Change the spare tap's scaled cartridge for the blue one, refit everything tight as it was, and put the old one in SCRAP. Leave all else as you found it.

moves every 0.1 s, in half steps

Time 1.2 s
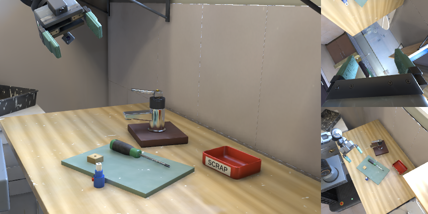C515 R455523472561556444579461547094e356482451

hold
R505498507505506498500
R515496519516514494500
R528496534529524492500
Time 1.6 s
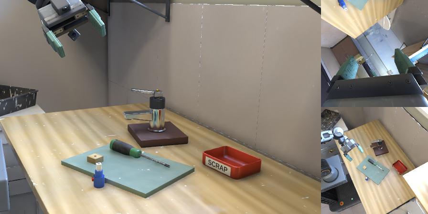C515 R456523474559558444581457541094e359480452

R537494547541536489500
R546496558546546487500
R549500564549550486500
R552506567546550487500
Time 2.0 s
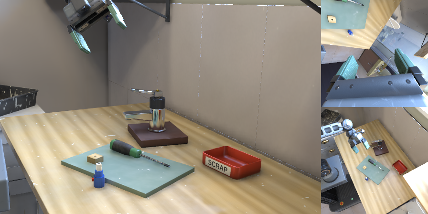C515 R467522488546573450580442489094e373477463

R549510568545550489500
R548514570543552490500
R548518570542554491460
R550522571539554492460
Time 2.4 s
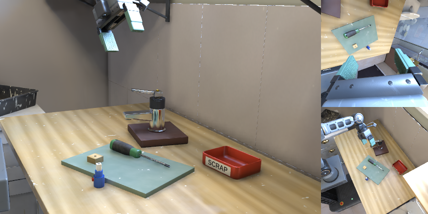C515 R478526504533585459561448441094e390478475

R547526569537554493460
R546530571536554495500
R544534570537554498460
R544536570534556499460
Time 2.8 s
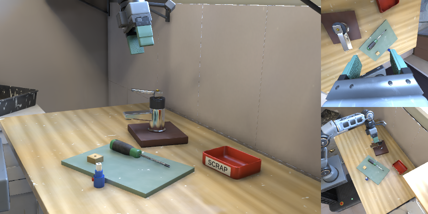C515 R488533520521594472527467410069e405484485

R541538571530556501460
R539544572531556504460
R538546569530556506465
R533546565528556507500
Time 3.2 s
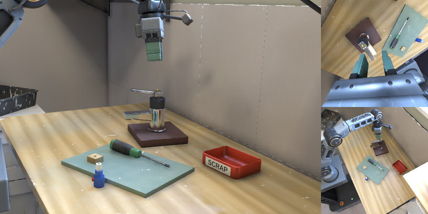C515 R497542535508599488485489402033e420494495

R530546563524554509500
R522540551520544510500
R517528535514532507500
R509514518507518503500
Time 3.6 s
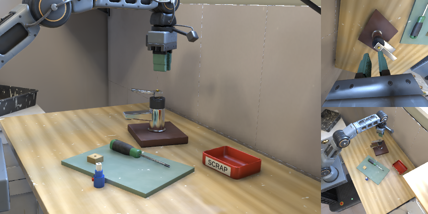C515 R502550545500600499457499410020e429505500

R504506506
hold
hold
hold
R498500499500504500500
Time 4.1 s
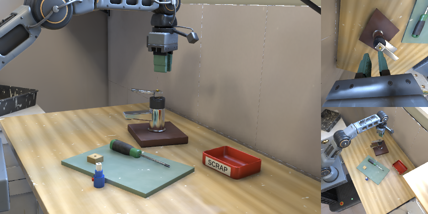C515 R502551546500600500456500410020e430506501

R498504499500522500500
R497508496500544500500
R495512496500570500500
R495516493501590498500
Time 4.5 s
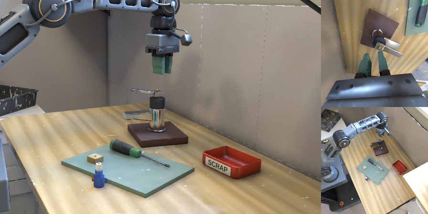C515 R501552545500600500429500429020e429505500

R495518493500598500500
R495518493500602500500
R494518495500602500500
R494518495500602500500
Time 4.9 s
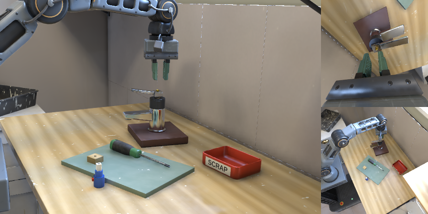C515 R500556544500600500400500498020e428503499

R495518493500602500500
R495518493500594500500
R495512496501574498500
R497508496500552500500
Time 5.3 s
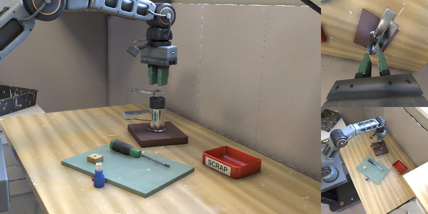C515 R499560542500600500422500562020e427501498

R498504499500526500500
R500502500
R500500500500500500500
hold
R500502500
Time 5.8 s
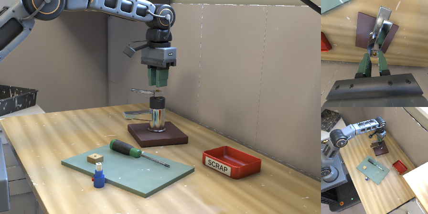C515 R498561542500600500430500571020e427501498

R499508502500500504500
R497516501497500510500
R500518500
R500516500
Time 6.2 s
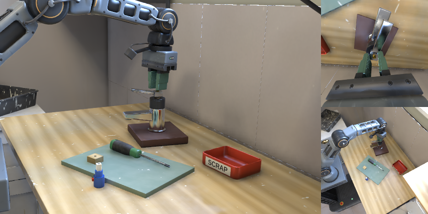C515 R498564542496600499430498571020e428503499

R500510500
R500504500499500502500
R500502500499500502480
hold
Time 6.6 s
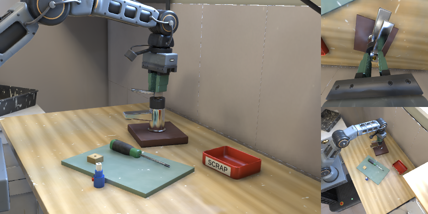C515 R498565542495600499430497571020e429504499

hold
R500504500
hold
hold
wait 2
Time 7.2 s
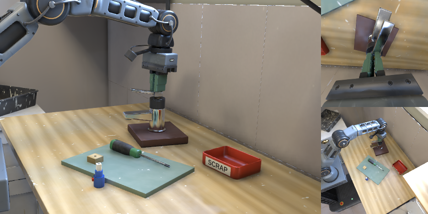C515 R498564542495600498430498571007e429504499

R500504500502454501500
R500504500504408500500
R500502500505392503500
R500502500505390503500
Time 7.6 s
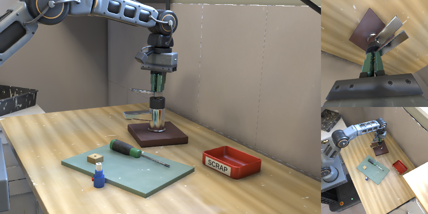C515 R498564542496600498403497524007e429504499

R500502500507390503500
R499502502507390503500
R499502502505392503500
R499502502504392502500
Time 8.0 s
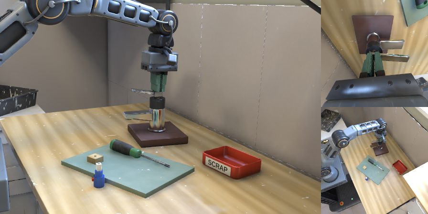C515 R498564542496600499417496444007e429504499

R500502500505392503500
R500502500505392503500
R498502499505390503500
R498502499505390503500
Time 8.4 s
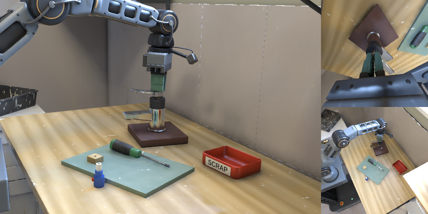C515 R498564542496600499475498403007e429504499

R498502499505392503500
R498502499505392503500
R498502499505390503500
R498502499505390503500
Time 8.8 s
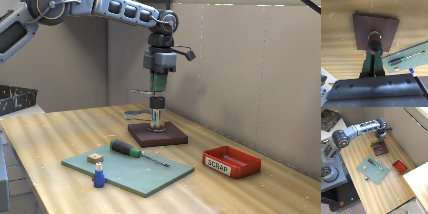C515 R498564542496600499555501417007e429504499

R498502499505392503500
R498502499505392503500
R498502499505390503500
R498502499505392503500
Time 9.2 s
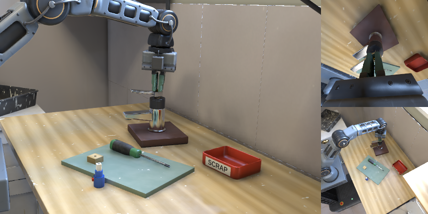C515 R498564542496600499600504496007e429504499

R500502500505392503500
R500502500505390503500
R501502498505390503500
R501502498505392503500
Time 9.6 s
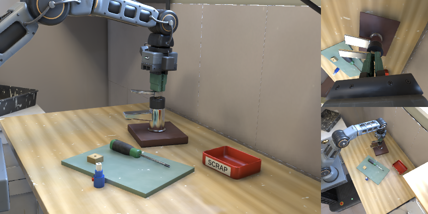C515 R498564542495600499570504571007e429504499

R500502500505392503500
R500502500506392501500
R500502500506392501500
R500502500506398501510
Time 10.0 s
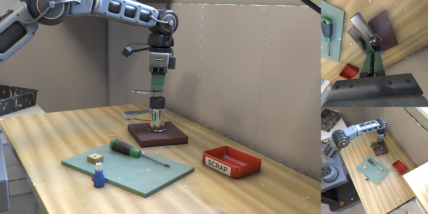C515 R498564542495600498495501600007e429504499

R500502500504436500500
hold
hold
hold
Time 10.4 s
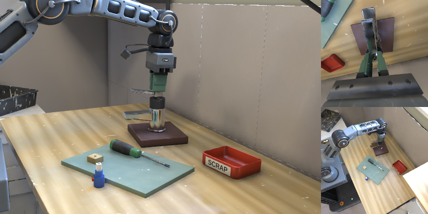C515 R498565542496600499467500594017e429504499

R500500500500500500500
hold
hold
R500500500498546499500
R500500500496594500500
